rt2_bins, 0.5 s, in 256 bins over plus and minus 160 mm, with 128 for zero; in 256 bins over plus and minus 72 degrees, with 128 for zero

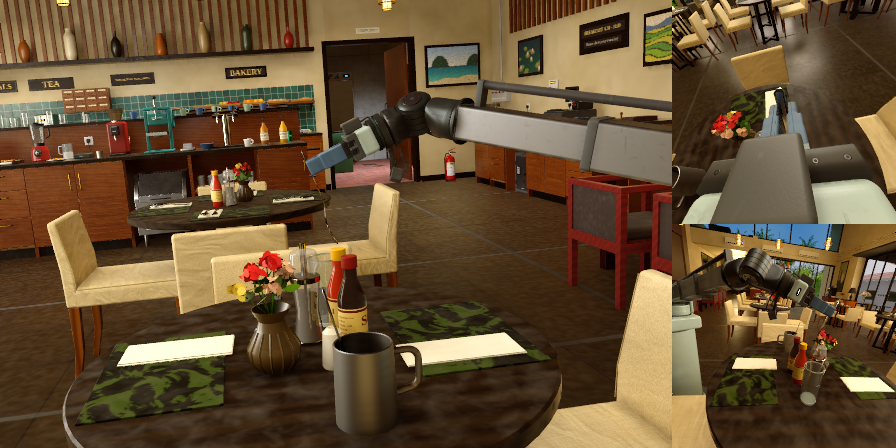R 85 -1057 316, 60 -70 -38, -76 -65 0, 13. Camera 1006 -337 415, -79 -58 -18, -58 81 -7

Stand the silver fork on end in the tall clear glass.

0 128 118 125 124 125 127 255
